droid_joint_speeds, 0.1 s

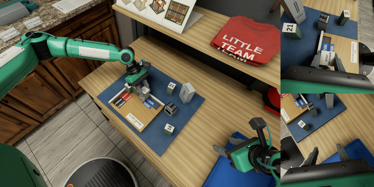R joints 41 48 -29 104 -103 91 -29, 602 -285 175, 19 41 -89, 91 -42 0, 58. L joints 75 41 -90 90 108 -58 -48, 615 106 93, -6 -58 -81, -100 -1 9, 37. Torso joints 584. Base. Camera 344 -157 691, 35 39 -85, 69 -72 -5

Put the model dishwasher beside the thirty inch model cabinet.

[0.00, 0.00, 0.00, 0.00, 0.00, 0.00, 0.00, 0.47, 0.00, 0.00, 0.00, 0.00, 0.00, 0.00, 0.00, 0.75, 0.000, 0.000, 0.000, 0.00]
